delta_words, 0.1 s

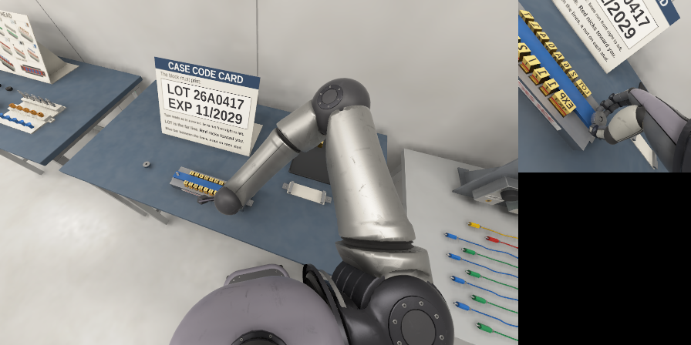R -60 588 269, -1 100 -1, 25 1 97, 21, tips 13 21 104, 20 54 105, 5 55 105, -8 34 48. Base. Head -10 59. Camera 646, 0 86 52, 100 0 0

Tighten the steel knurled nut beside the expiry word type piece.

R right 1 cw 32 tipright 1 close 15t501512497i499496499m500496499r500501499 B500500500 E500500
